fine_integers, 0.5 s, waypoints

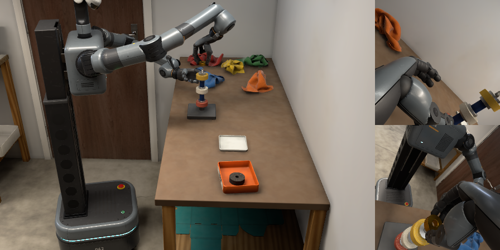R 577 -175 278, 0 1 -100, -78 63 0, 24, tips 17 21 124, 25 63 125, 6 61 125, -14 43 57. L 575 -11 125, 8 -100 0, -100 -8 0, 68, tips 16 -4 123, 27 -89 125, 6 -89 124, -13 -41 66. Camera 187 -1934 934, 16 86 -48, 98 -18 0
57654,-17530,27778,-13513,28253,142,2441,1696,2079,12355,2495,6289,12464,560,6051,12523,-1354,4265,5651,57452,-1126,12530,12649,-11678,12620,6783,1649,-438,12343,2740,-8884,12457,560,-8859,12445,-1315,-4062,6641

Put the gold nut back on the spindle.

58293,-16594,26539,-14810,27601,16,983,1885,4129,11890,2397,5365,12173,560,5043,12084,-1343,4269,5642,57406,-1207,12580,12636,-11694,12617,6727,1670,-505,12343,2772,-8899,12447,560,-8926,12438,-1334,-4061,6653
